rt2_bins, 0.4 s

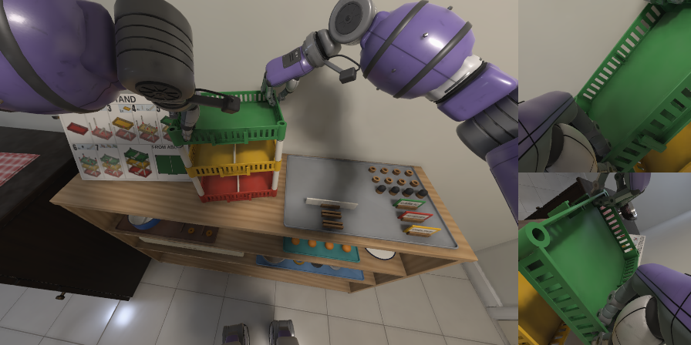R 568 -86 289, 45 5 -89, -2 100 5, 0, tips 15 41 124, 23 54 125, 6 54 125, -10 43 56. L 435 129 289, 7 31 -95, -100 -2 -8, 0, tips 15 -39 124, 21 -52 125, 6 -52 125, -11 -43 55. Base. Head -4 50. Camera 107 -6 529, 64 -5 -76, -7 -100 0

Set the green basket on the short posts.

0 128 128 123 128 130 128 255 128 128 128 128 128 128 128 128 128 128 128 128 128 128 123 128 130 128 255 128 128 128 128 128 128 128 128 128 128 128 128 128 128 128 128 128
